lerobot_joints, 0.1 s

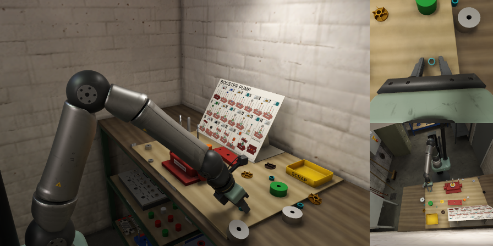R joints -4 16 -24 118 51 20 -62, 573 -120 28, 57 0 -82, 0 -100 1, 37. Torso joints 322. Base. Camera 27 -688 597, 48 80 -35, 85 -52 -1
{"j1.pos": -4.2, "j2.pos": 16.0, "j3.pos": -23.6, "j4.pos": 118.1, "j5.pos": 51.4, "j6.pos": 20.1, "j7.pos": -61.8, "grip.pos": 34, "t1.pos": 321.6, "forward.pos": 0.0, "left.pos": 0.0, "turn_left.pos": 0.0}

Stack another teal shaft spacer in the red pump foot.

{"j1.pos": -3.9, "j2.pos": 16.0, "j3.pos": -23.4, "j4.pos": 118.2, "j5.pos": 51.7, "j6.pos": 20.2, "j7.pos": -62.1, "grip.pos": 13, "t1.pos": 321.6, "forward.pos": 0.0, "left.pos": 0.0, "turn_left.pos": 0.0}
